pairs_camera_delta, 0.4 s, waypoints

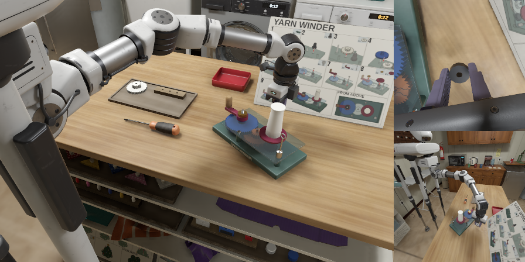R 259 -57 1002, 1 76 65, 65 -49 57, 28. Base. Camera 1470, -1 -77 -64

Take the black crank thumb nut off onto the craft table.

position x=+1 y=+22 z=+19 rotation rx=+0.0 ry=+1.2 rz=+1.0 grip=-8 | base forward=+0 left=+0 turn_left=+0.0
